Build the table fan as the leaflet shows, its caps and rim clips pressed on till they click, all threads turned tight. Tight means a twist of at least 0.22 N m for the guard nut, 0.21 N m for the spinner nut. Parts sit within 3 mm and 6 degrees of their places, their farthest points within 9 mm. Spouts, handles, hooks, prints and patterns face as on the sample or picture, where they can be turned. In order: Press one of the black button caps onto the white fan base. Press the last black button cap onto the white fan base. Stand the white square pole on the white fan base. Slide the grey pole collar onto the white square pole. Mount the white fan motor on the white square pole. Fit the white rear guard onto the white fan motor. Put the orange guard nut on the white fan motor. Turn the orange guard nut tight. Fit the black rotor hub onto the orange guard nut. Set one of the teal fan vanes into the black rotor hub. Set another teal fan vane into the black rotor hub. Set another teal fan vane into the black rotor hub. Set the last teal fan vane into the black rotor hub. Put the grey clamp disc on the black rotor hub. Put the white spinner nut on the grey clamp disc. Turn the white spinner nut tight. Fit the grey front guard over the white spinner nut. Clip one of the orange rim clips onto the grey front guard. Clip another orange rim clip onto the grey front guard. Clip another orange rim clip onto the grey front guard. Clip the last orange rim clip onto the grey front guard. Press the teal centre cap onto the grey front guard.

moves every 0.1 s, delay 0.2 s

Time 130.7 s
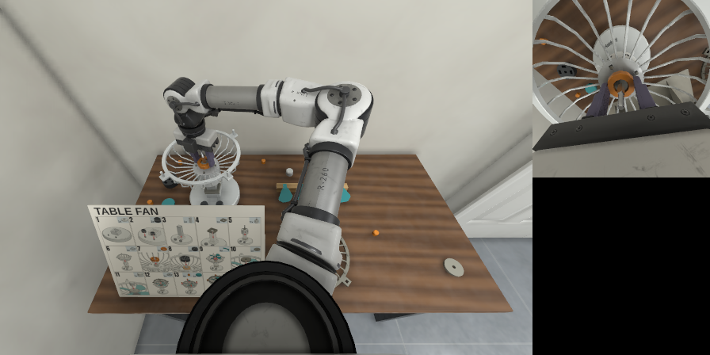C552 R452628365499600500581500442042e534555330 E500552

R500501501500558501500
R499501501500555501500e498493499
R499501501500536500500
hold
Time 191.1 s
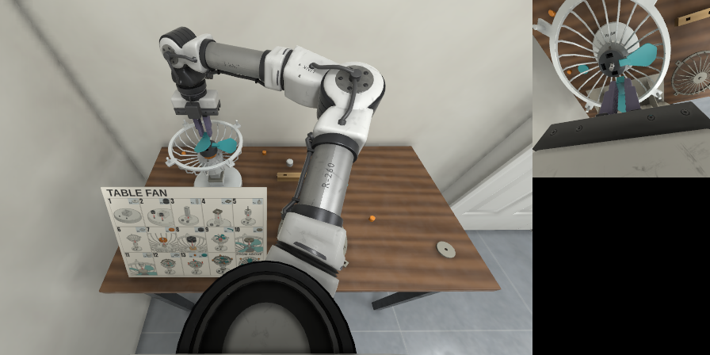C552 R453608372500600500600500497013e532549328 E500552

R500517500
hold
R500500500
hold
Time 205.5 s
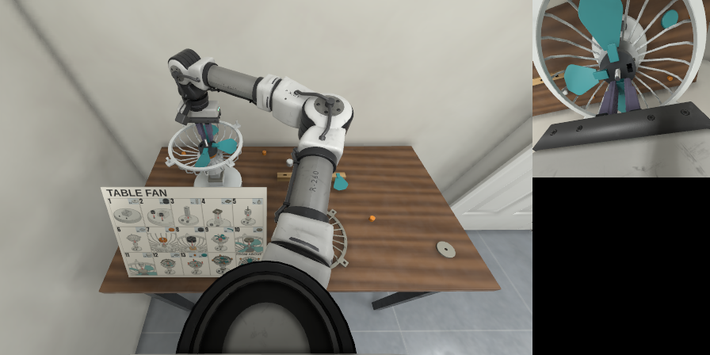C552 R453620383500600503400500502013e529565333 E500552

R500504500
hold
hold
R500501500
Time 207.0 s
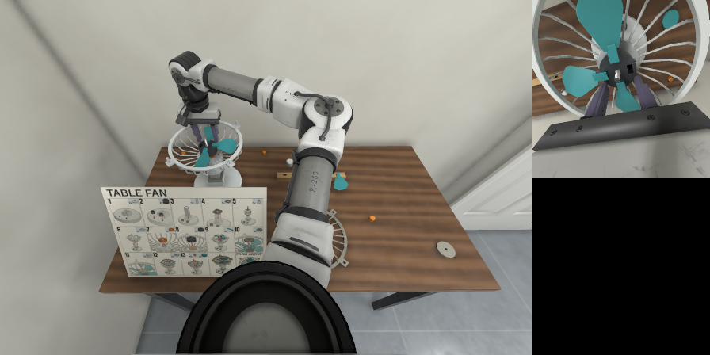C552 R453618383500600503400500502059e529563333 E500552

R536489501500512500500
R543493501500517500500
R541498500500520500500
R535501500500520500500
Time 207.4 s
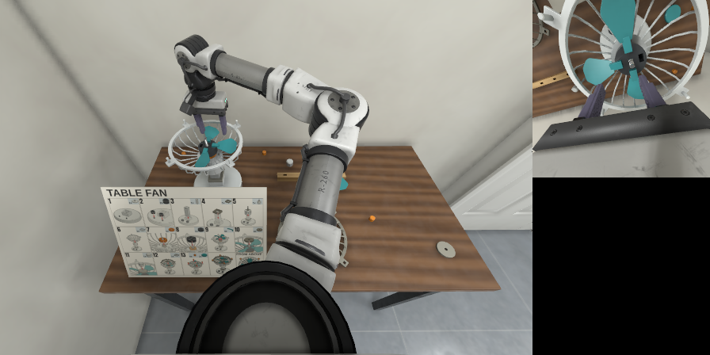C552 R464611384500600503401500514060e538560329 E500552

R529503500499520501500
R526504501499521501500
R525505501500521500500
R525505501500520500500
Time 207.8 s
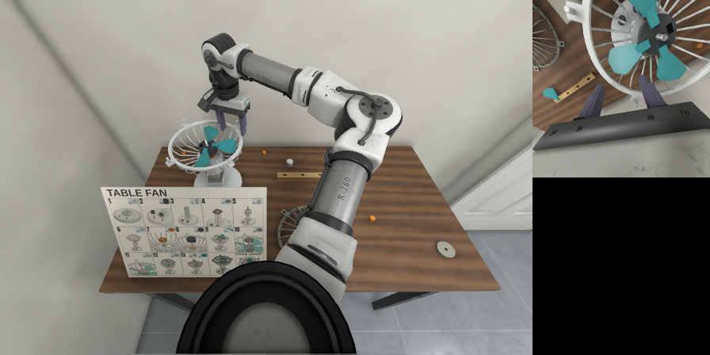C552 R479612384500600502411499545060e547560324 E500552

R525506500500520500500
R524508500500521501500
R523509500500521500500
R523510501500520500500e513507492
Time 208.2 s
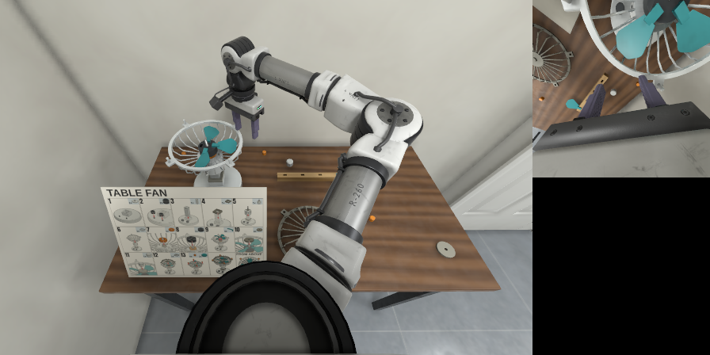C552 R488614384500600502425499566060e554560320 E500552

R523511501500520500500
R523512500500520501500
R523512500500521501500
R522512500500521500500
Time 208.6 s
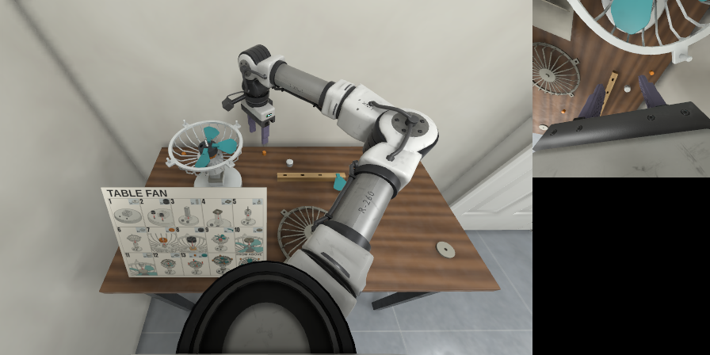C552 R499619384500600502451498587060e559563316 E500552

R522512501499520500500
R522512500499520500500
R522512500500520501500
R522512500500521500500
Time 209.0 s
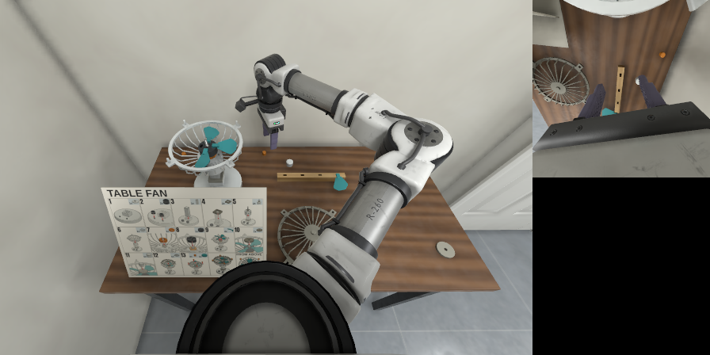C552 R507623384500600501474499597060e563565313 E500552

R522513501500521500500
R522513501500520500500
R522513500500520500500
R522512500500520500500
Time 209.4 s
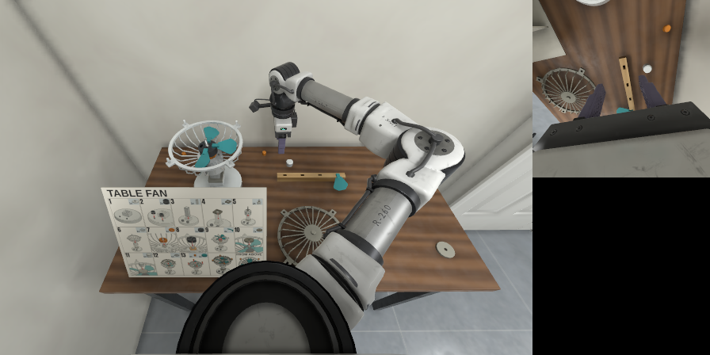C552 R517629384500600501507499600060e567567309 E500552

R522512501500521500500
R522512501500521500500
R522513500500521500500
R522513500500520500500
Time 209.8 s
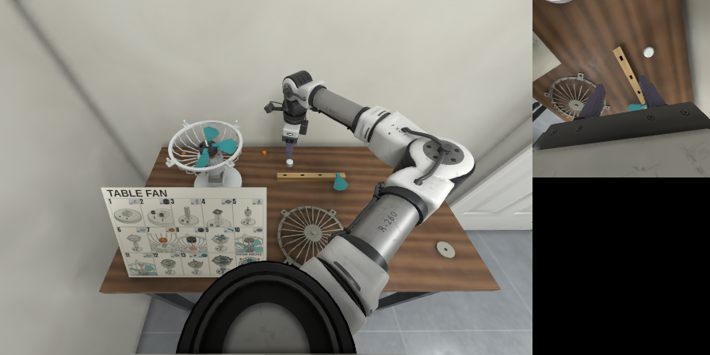C552 R526634384500600501536499593060e570569306 E500552

R522512500500520500500
R522512500500520500500
R522513500500520500500
R522513501500521500500
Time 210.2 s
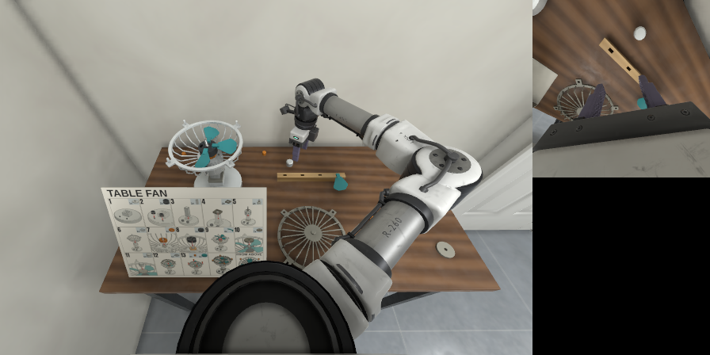C552 R534639384500600500558500581060e573571303 E500552

R522512501500521500500
R521512500500520500500
R522512500500520500500
R522513500500521500500
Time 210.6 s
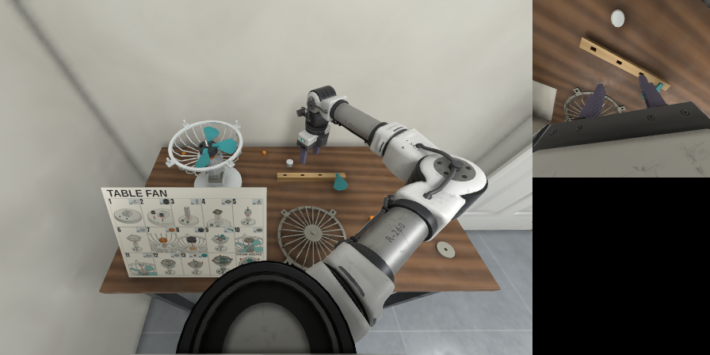C552 R544645384500600500582500558060e575573301 E500552

R523513501501521500500
R523513501501520500500
R526514501500520500500
R529516500500520500500e503513495
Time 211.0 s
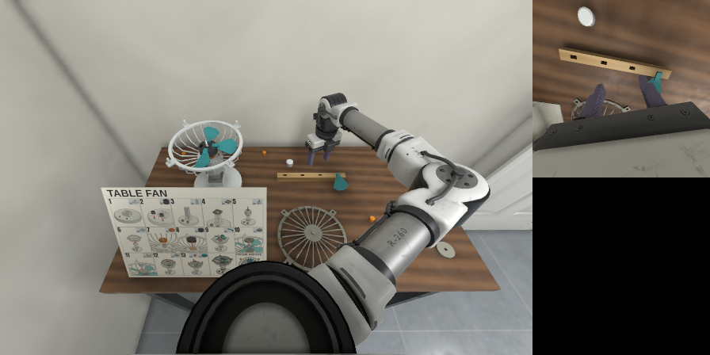C552 R553650385500600500595500531060e576576299 E500552

R536521501500520500500
R540524501500518500500
R537523501500512500500
R528518501500506500500
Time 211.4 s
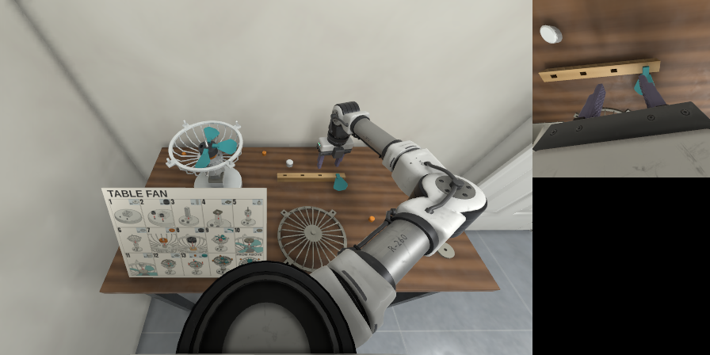C552 R565658385500600500600500507060e577582297 E500552

R516510500
hold
hold
hold
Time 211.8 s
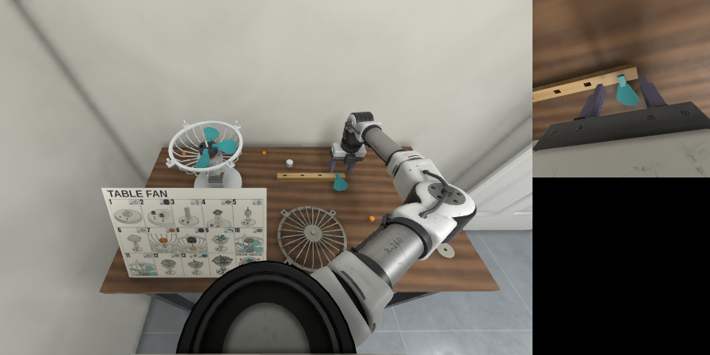C552 R575664385500600499600500499060e577585297 E500552

R500507500500500500468
R499515500
R499517500500499500500
R499513500
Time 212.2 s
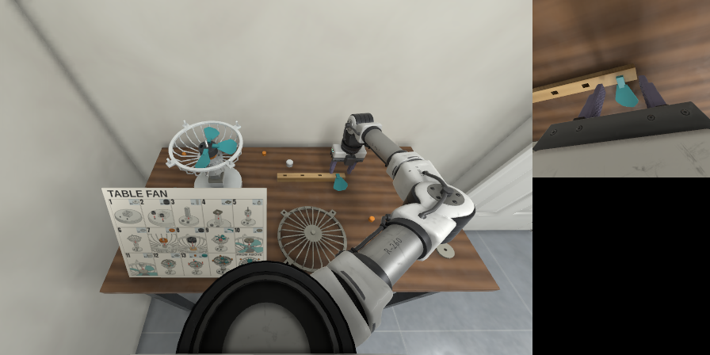C552 R575667385500600499600500499060e577587297 E500552

R500507500
hold
hold
R500500500500500500472
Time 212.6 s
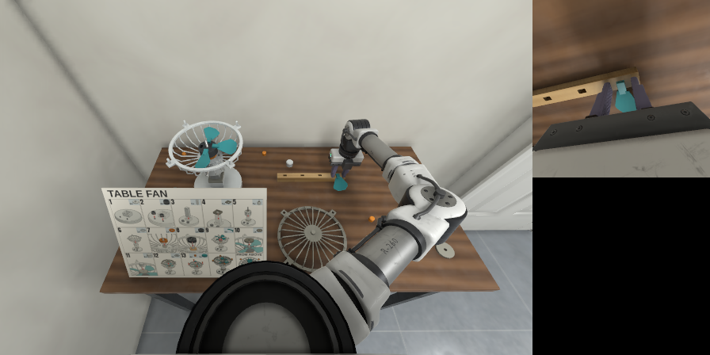C552 R575670385500600499600500500028e576588298 E500552

hold
hold
hold
hold
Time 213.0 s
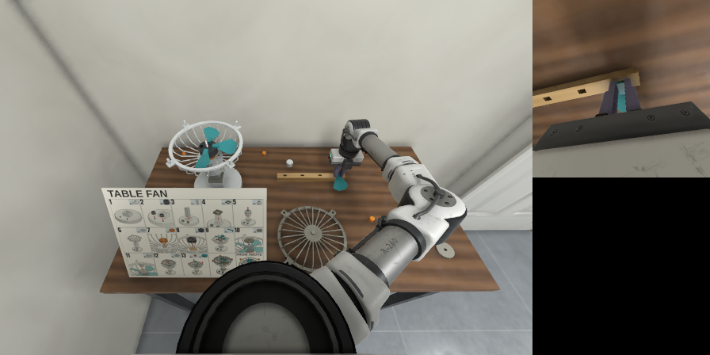C552 R575670385500600499600500500013e576588298 E500552

hold
R500493500
R500487500
R500481500
R498479500
R489475499500501500500
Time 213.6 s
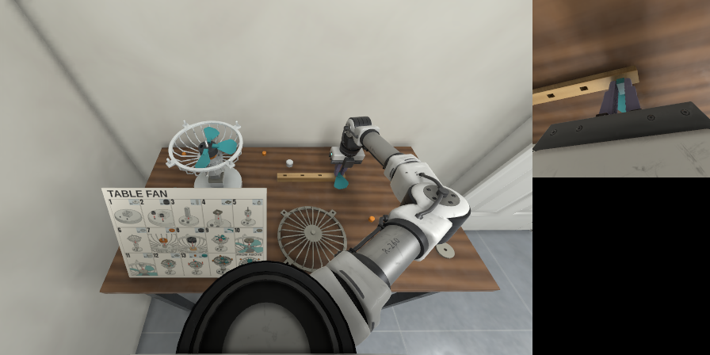C552 R575666385500600500600500500013e577586297 E500552

R479473498500503500500
R467470497500507500500
R458468497500510500500
R454468498500514500500
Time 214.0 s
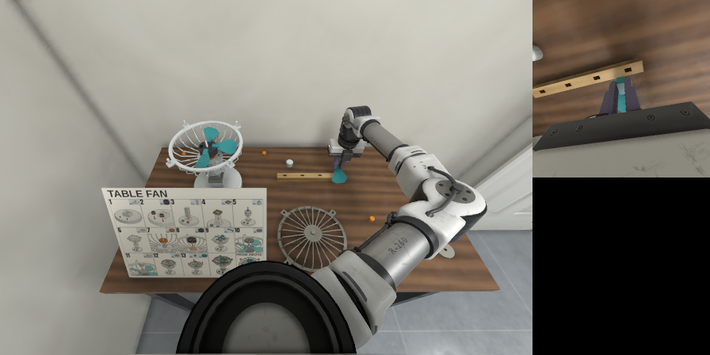C552 R567655384500600500600500495013e578580296 E500552

R453470497499517500500
R455471497499519501500
R456471497500519501500
R457472497500520500500
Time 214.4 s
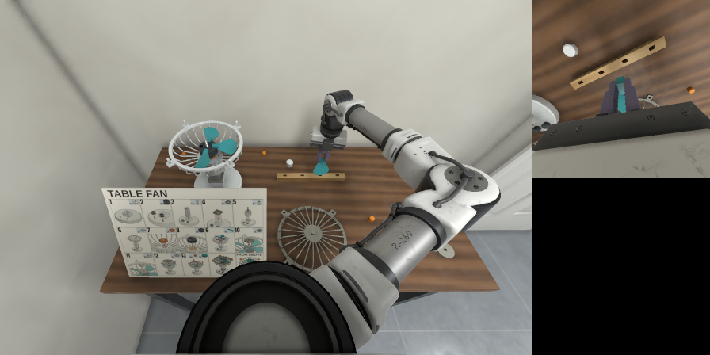C552 R548642383500600500596500473013e576572298 E500552

R456471498500520500500
R457472498499520500500
R457472498499520500500
R457471497500520500500e485485514
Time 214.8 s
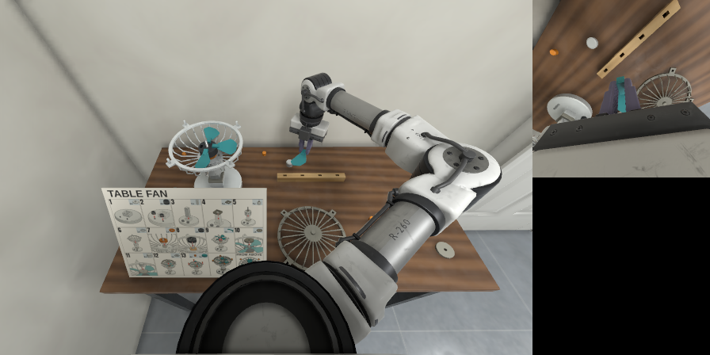C552 R531630382500600500585500447013e572564303 E500552

R457471497500519500500
R456472497500519501500
R456473498500520501500
R455476498500520500500
